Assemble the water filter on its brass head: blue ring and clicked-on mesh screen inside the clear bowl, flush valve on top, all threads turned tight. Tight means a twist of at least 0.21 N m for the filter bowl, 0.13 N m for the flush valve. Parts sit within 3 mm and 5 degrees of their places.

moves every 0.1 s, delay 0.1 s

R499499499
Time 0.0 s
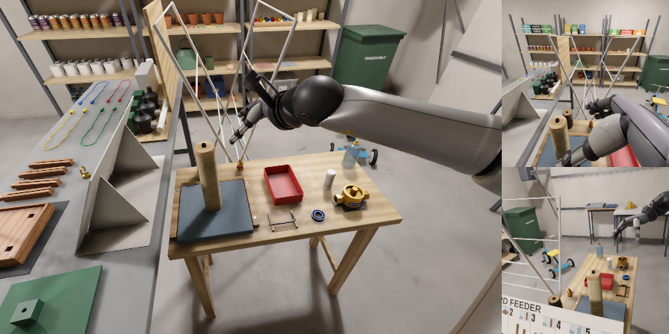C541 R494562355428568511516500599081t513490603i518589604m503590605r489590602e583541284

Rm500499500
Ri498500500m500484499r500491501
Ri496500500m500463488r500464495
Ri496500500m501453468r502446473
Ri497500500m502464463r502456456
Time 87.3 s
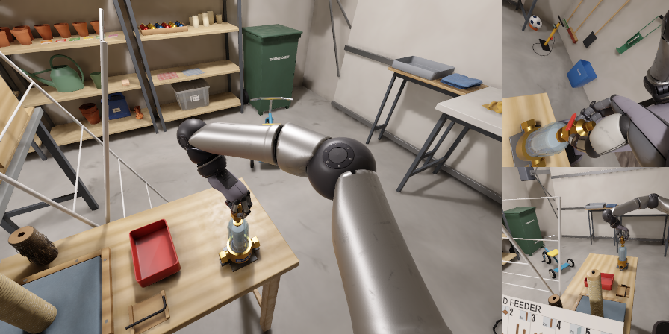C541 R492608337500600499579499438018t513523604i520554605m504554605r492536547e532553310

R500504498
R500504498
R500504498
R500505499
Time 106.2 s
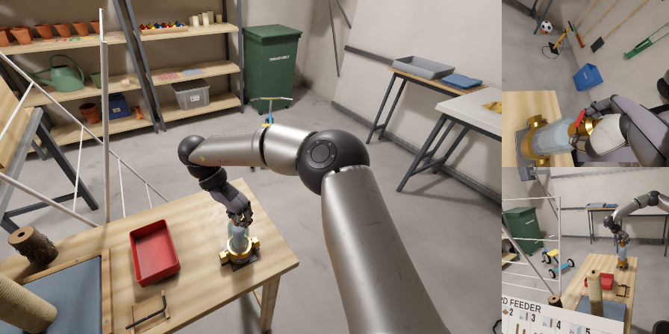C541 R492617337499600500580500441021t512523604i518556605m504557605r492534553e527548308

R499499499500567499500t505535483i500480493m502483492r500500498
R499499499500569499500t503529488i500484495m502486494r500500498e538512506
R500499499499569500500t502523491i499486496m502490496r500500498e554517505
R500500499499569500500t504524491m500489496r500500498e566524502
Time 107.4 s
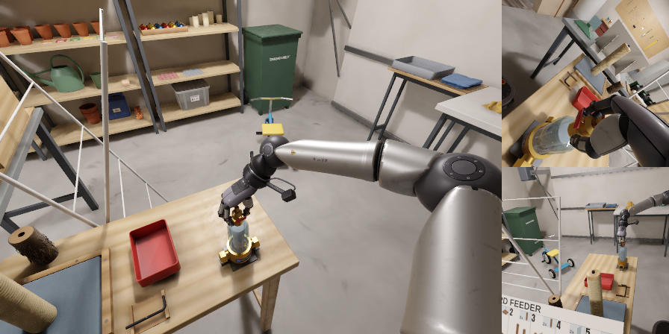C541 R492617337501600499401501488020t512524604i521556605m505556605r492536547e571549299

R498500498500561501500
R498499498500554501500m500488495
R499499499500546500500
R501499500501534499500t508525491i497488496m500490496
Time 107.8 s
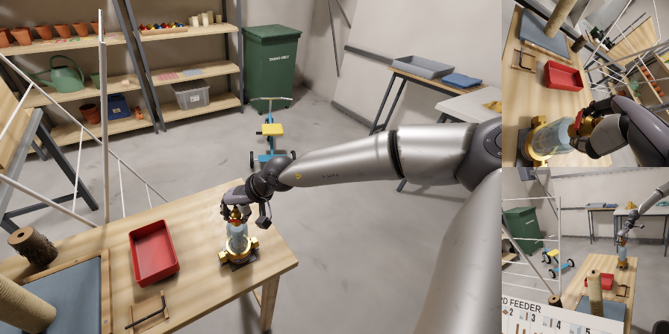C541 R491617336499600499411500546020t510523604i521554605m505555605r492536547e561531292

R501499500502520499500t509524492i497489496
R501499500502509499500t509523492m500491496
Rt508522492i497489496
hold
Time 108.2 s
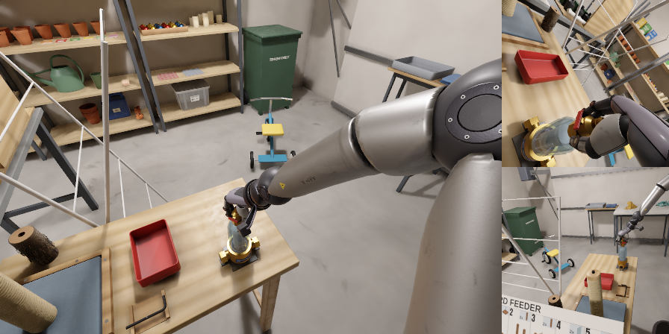C541 R492617337499600499429500570020t511523604i521555605m505556605r492536547e545519285

Rt505517495i498490497m500494497
Rt503512497i499492498m500495498
Rt500504499i500498499m500499499
Rt499499500i500501500m500501500
Rt500498500i500502500m500502500
R499499499t500497500i500503500m500503500
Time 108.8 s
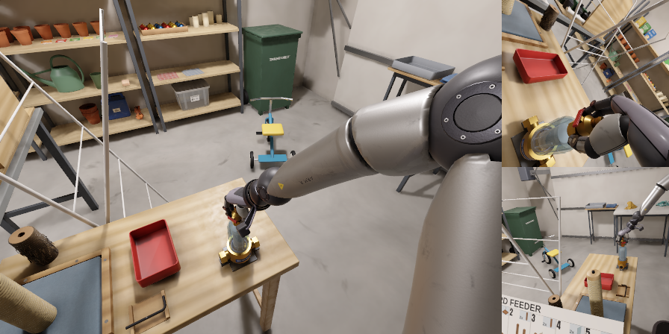C541 R492617337499600500429500570024t513521604i521558605m504557605r492536547e544519284

Rt500496500i500504500m500504500
Rt500496500i499504500m501506500r500499504
Rm501504500
Rr500499504
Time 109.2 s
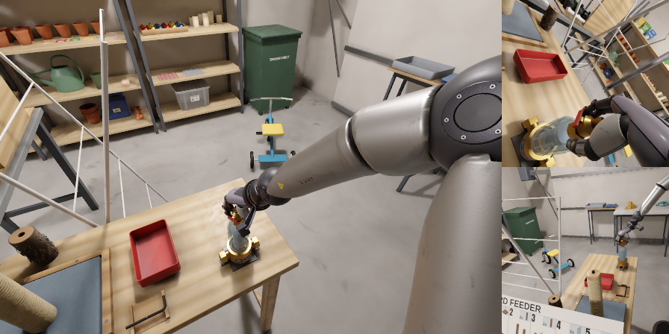C541 R492617337499600500429500570033t513517604i520562605m505563605r492535550e544519284

Rr500499505
R499498499
R499493499500497500500r500499504
R499486499500492500500
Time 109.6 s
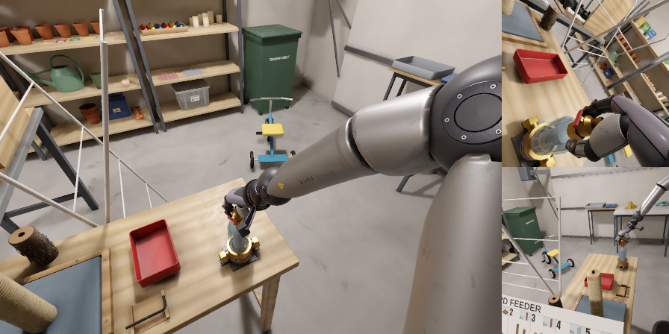C541 R492617337500600500429500570034t513516604i520562605m505563605r492534554e544519284

R499478499500480500500r500500501
R499474499500466500500
R500480500500450500500e573560529
R501488501500437500500e559577538
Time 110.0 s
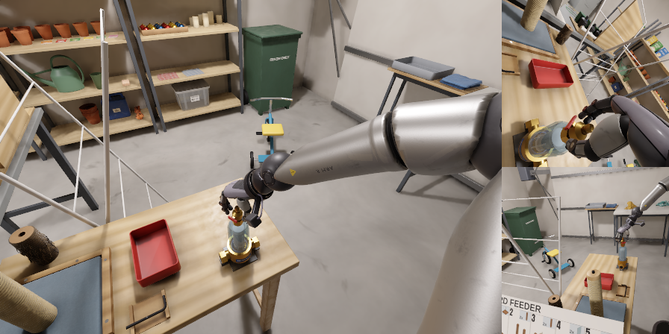C541 R491610336500600499414500550034t513516604i520562605m505563605r492534556e556523286

R502495502500430500500e531576541
R502497502500427501500e504566540
R502498501500426501500
R501499499500425501500
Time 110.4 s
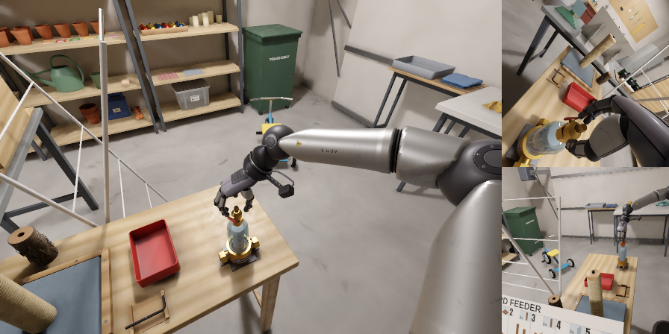C541 R492608337501600500406501466034t513516604i520562605m505563605r492534556e568549301

R500499498499424501500
R498500498499424501500
R498500498499424501500
R498500498500425500500
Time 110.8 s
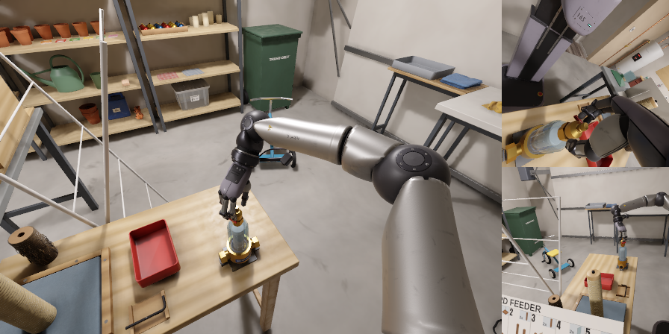C541 R492608337499600500463500407034t513516604i520562605m505563605r492534556e551555310

R498499497500425499500
R498498497501425499500
R498498498501424499500e459481494
R498498498501424499500e463464485
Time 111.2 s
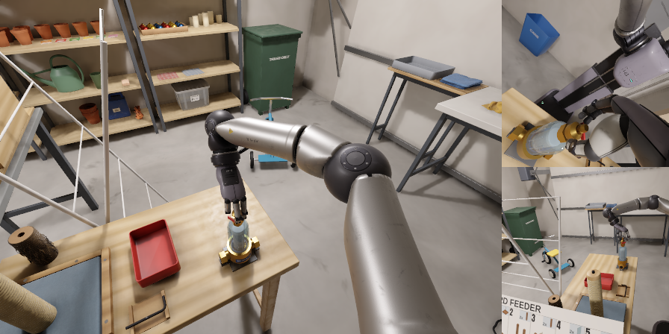C541 R492609337498600500535500406034t513516604i520562605m505563605r492534556e539556311

R499498499501424499500e468453478
R500498499501425499500
R501499499501425499500e499465481
R502499499500425499500
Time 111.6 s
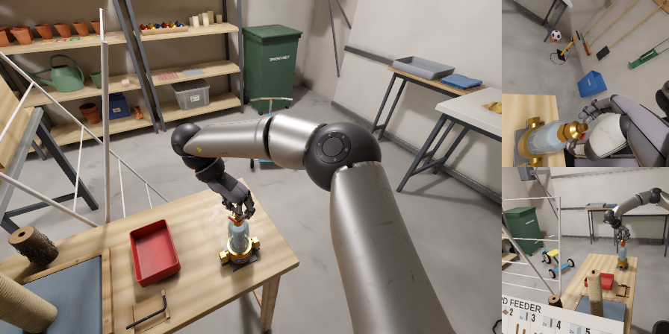C541 R492609337499600500597501475034t513516604i520562605m505563605r492534556e529542305

R501499499500425499500
R500498499500425500500
R499498498501425500500
R499499498501425500500
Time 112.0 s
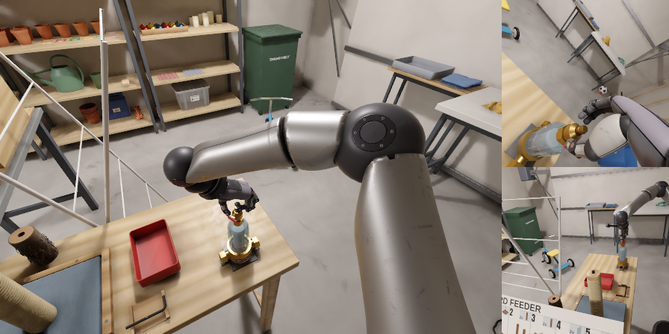C541 R492608337499600499583501556034t513516604i520562605m505563605r492534556e539535301

R499499498501425500500
R499499498500426500500
R499499499500426500500
R499499498501426500500
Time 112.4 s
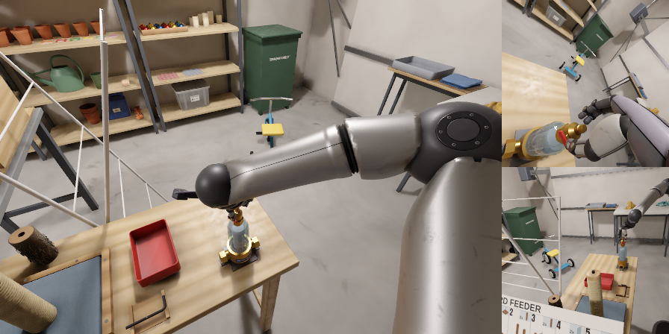C541 R492608337499600499524501597034t513516604i520562605m505563605r492534556e552534298

R500500499501428501500
R500502499501432501500
R500510500501444501500
R499519501501458501500
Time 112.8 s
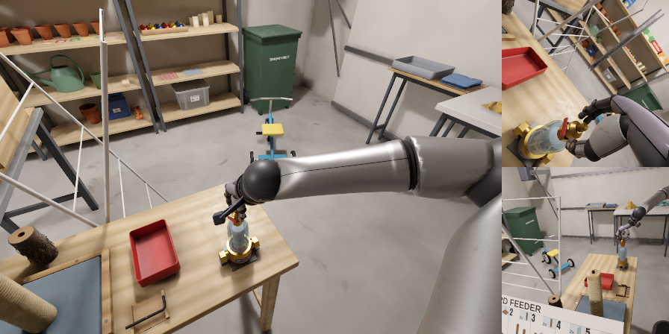C541 R492609336500600499447501585034t513516604i520562605m505563605r492534556e571541295

R499523501501473501500
R499521500501484500500
R500514500
R500507499500497500500
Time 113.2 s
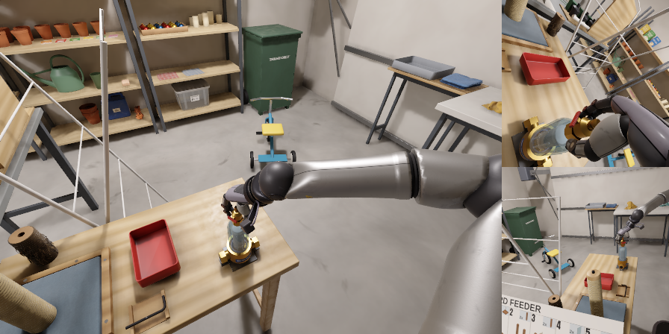C541 R492616337500600500423500564034t513516604i520562605m505563605r492534556e576548295

hold
hold
hold
Rt500502500i500497500m500498500
Rt500510500i500495500m500489500
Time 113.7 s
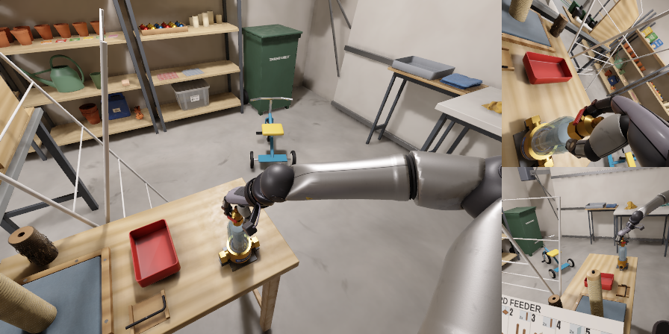C541 R492617337499600500422500563034t513516604i520562605m505563605r492534556e576549296

Ri500495500
R499500500500501500500t500504500i500494500m500495500
R499500499t500498500i500494500m500501499
R499500499500503500500t501514496i499493498m499491497r500500499
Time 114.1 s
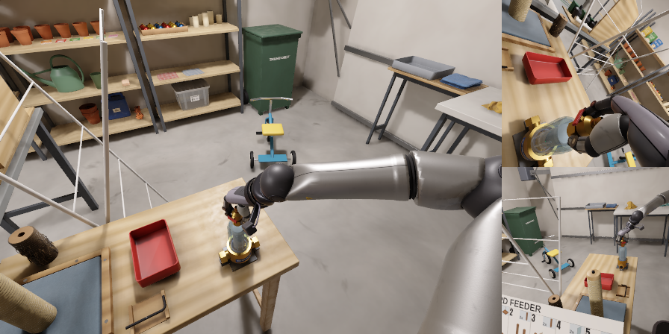C541 R492617337499600500423500563024t513521605i520557606m506558606r492534556e576549295

R500500499500511500500t503530488i498487495m499484493r500500497
R500500499500521499500t505539480i497482492m499479490e494495502
R499500499500537499500m499480491
R498499499500552499500t506536482i498481493r500500498
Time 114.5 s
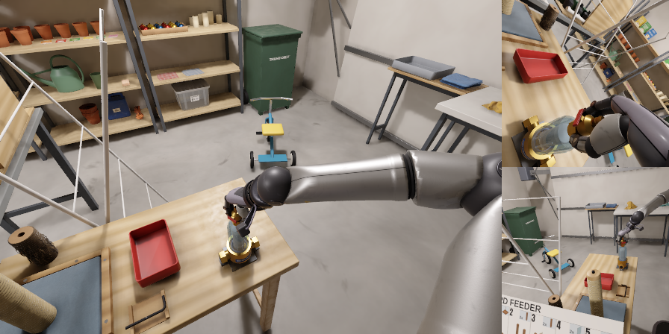C541 R492617337500600499432500574019t512524604i519556605m505556605r492534553e575548296

R498499499500562500500i498480493r500500498
R498499500501566500500m502485492r500500498e451483516
R498499500501567500500t505532484i497481493m503488494r500500498
R498499501501567500500t505530487i497483494m503489495r500500498
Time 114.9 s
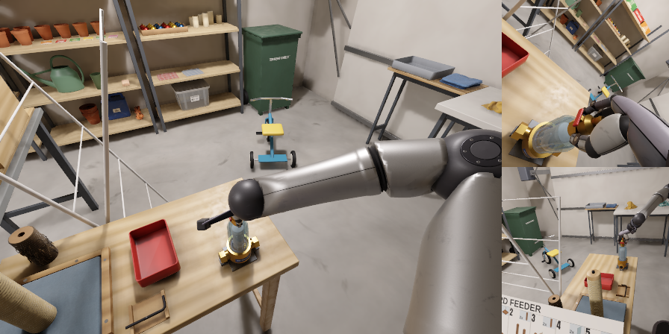C541 R492617337500600499502501600017t512524604i521556605m503552604r492534550e560542301

R498499501501568500500t504528488i497484494m502490495r500500498
R498499501500568499500t505526489i497486495m501490495r500501498
R498499501500568499500t506524491i497488496m501491496
R499499501500567499500t506523492i497489497m501492497
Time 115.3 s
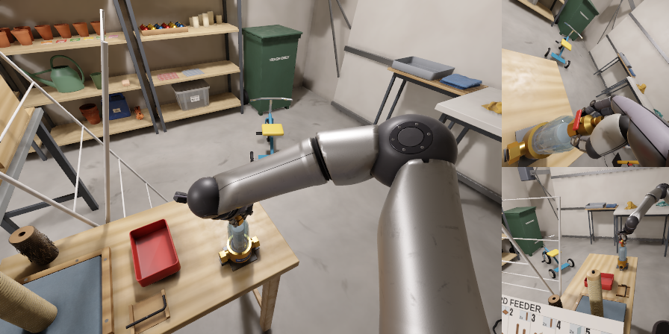C541 R492617337499600499563501578018t509524604i521555605m504553605r492534548e547540304

R499499501500567499500t507522492r500501499
R499499501500567500500m500492497
R499499501500566500500t508522493i498490497m500493497e472513505
R499499501500562500500t508521493r499501499
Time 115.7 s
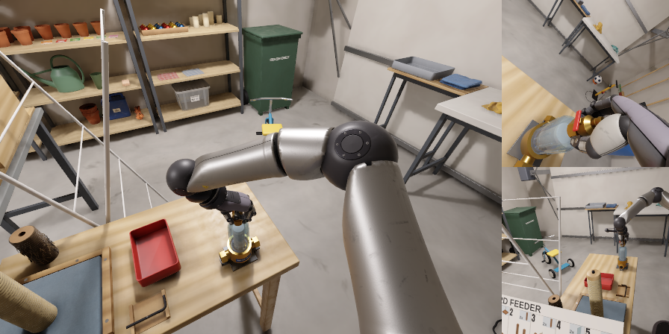C541 R492617337499600500599501514019t509523604i520555605m505554605r492535547e534544307

R500499502500553500500
R500499502500543500500
R501499502499536500500t508523491i498489496m500492496
R501499502499533500500t508524491i498488496m500491496
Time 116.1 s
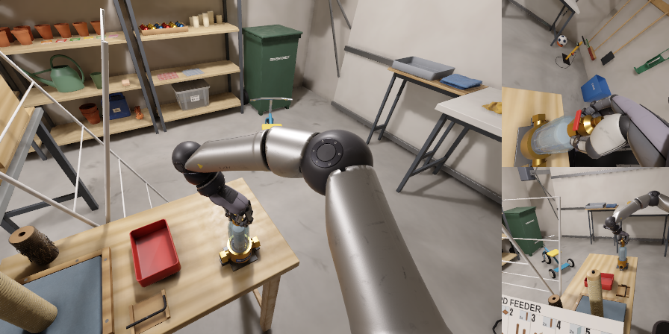C541 R492617336500600500591500458019t510523604i520556605m505554605r491536546e529548308

R501499501500532500500t509525491i498487496
R501499501500532501500t510527489i498486495m500489495
R501499501500532501500
R501499501500532501500
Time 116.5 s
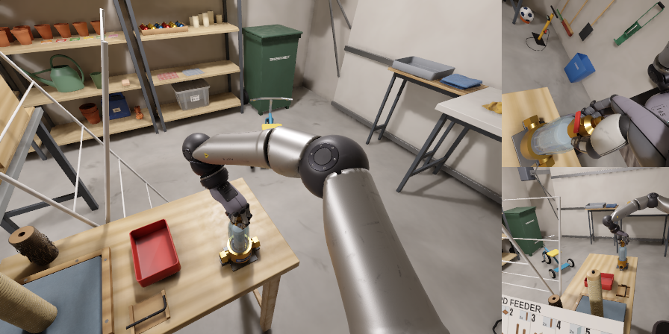C541 R492617336500600500570500429018t508524604i521555605m506554605r491536546e529551309

R501499501500532500500t513526490
R501499500500530500500
R501499500500522501500t515525490
R501499500500513501500
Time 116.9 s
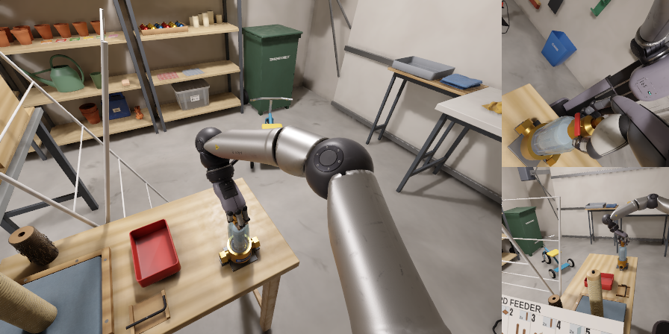C541 R492617336501600500541500409018t506524603i521555605m506554605r491536546e532553310

Rt517524490i496488496m499489495
Rt519524490
Rm498490496
hold
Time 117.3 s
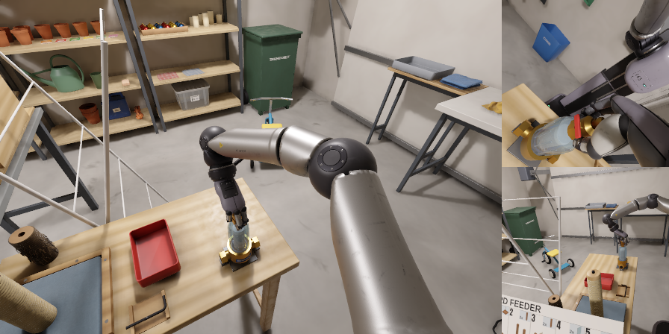C541 R492617336500600500537500407018t506524603i520555605m506554605r491536546e532553310

Rt510513497i499494498m499495498
Rt500499500i500499500m501500500
Rt500498500i500501500m501502500
Rt501497500i500503500m501503500
Rt502497500i500504500m501504500
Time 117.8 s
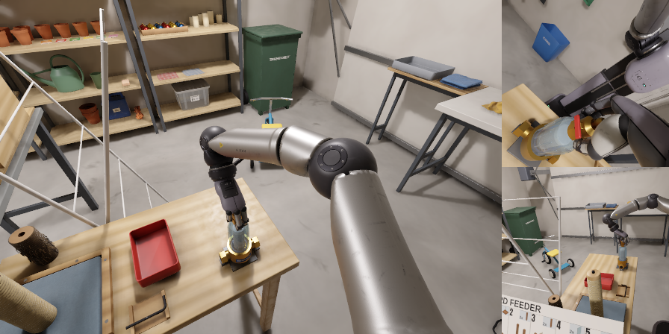C541 R492617336500600500537500407021t504522603i521556605m505556605r491536546e532553310

Rt504492500i500509500m501508500r500499502
Rt506488501i500510501m500510500r500499504
Rt506491501i500507500
Rt504496501m499504500r501499505
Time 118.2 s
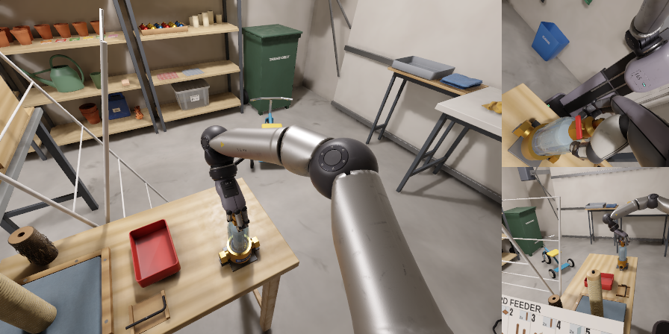C541 R492617337500600500536500407037t508515604i521564605m506564605r491535548e532553310

Rt503500500i499501500r501499504
Rr500499504
Rr500499503
R500498499500498500500
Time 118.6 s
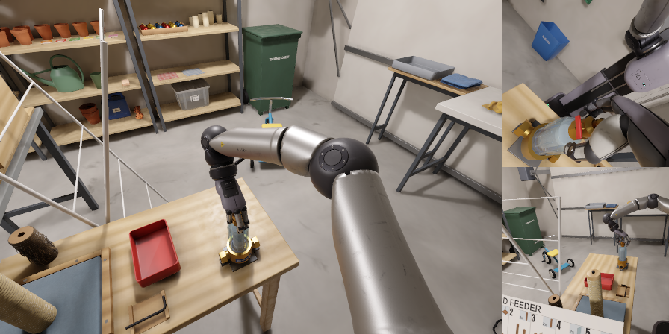C541 R492617337500600500536500407044t512511604i520568605m505567605r492534553e533553310

R500498499500493500500
R499497499500484500500
R499496499500474500500
R499494499500465500500
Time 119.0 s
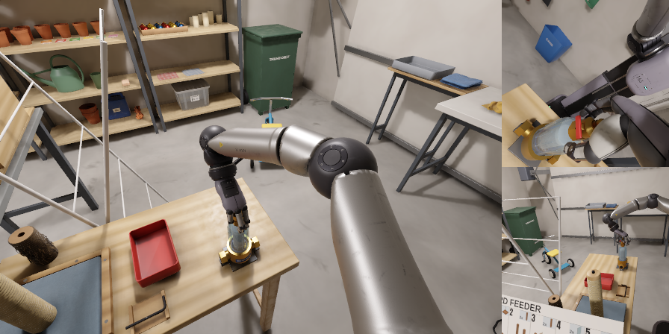C541 R492617337499600500545500411044t512511604i520568605m505567605r492533555e531552310

R499493499500459500500
R499486499501459500500
R499473499501465500500e496477490
R505463499501474503500e508469486
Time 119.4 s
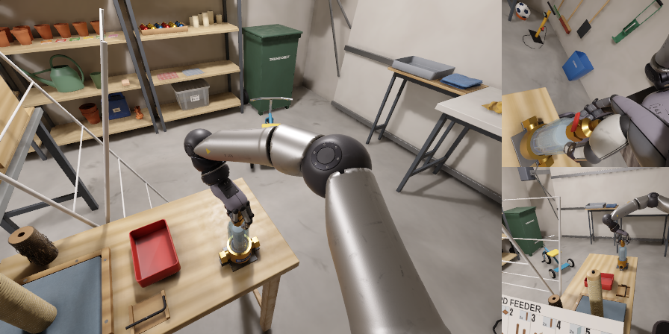C541 R492614337499600500579500438044t512511604i520568605m505567605r492533555e529548308

R514457498502483509500
R530460497504490520500
R546466497506496531500
R557473495508499539500
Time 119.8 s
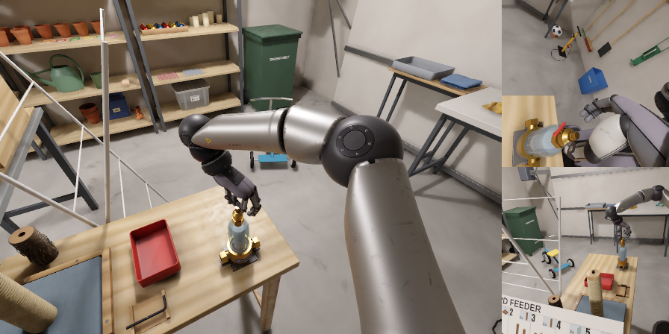C541 R497601337486599502588513455044t512511604i520568605m505567605r492533555e545538303

R559477494508500541500
R551482494508499537500
R538487495506499528500
R523492497504499518500
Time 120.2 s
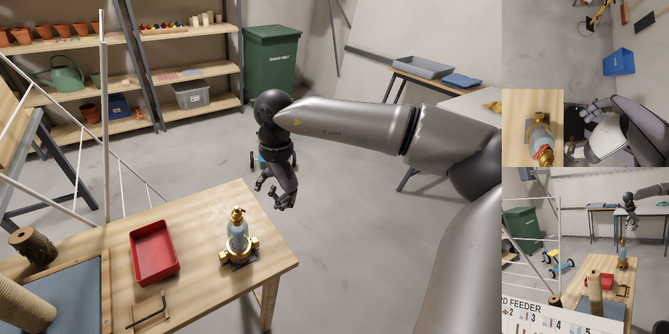C541 R513594336446583510574553459044t512511604i520568605m505567605r492533555e577544291

hold
R503498500501500503500
hold
hold
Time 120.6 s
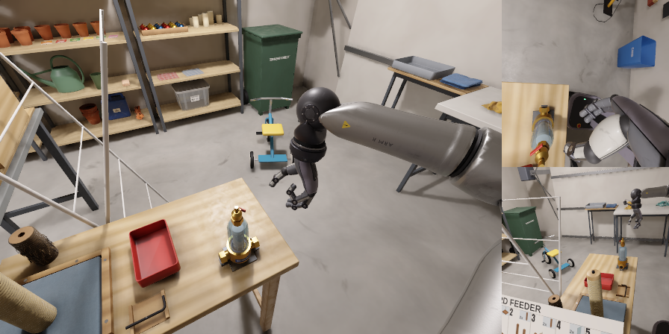C541 R518592335436576512568562461044t512511604i520568605m505567605r492533555e583547288

R500500499
hold
hold
hold
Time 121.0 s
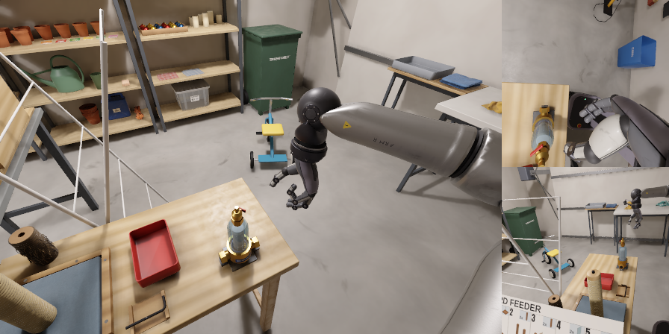C541 R518592335436576512568562461044t512511604i520568605m505567605r492533555e583547288

hold
hold
hold
